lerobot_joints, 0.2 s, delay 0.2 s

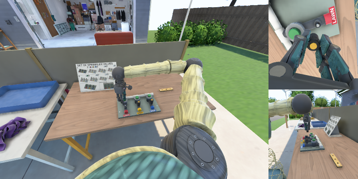R joints 101 70 79 130 -87 -87 -145, 553 -302 138, 1 0 -100, -41 91 0, 24. Torso joints 606. Base. Head -41 41. Camera 114 -56 663, 57 -49 -65, -65 -76 0
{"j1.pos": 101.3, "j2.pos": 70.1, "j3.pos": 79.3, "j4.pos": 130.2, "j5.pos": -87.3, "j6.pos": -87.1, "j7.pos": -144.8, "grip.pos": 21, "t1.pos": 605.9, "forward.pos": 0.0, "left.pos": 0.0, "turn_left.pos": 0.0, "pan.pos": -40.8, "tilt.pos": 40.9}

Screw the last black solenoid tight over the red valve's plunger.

{"j1.pos": 100.9, "j2.pos": 75.2, "j3.pos": 78.7, "j4.pos": 134.1, "j5.pos": -88.7, "j6.pos": -87.6, "j7.pos": -160.7, "grip.pos": 16, "t1.pos": 606.1, "forward.pos": -0.2, "left.pos": 0.0, "turn_left.pos": 0.0, "pan.pos": -40.6, "tilt.pos": 40.9}
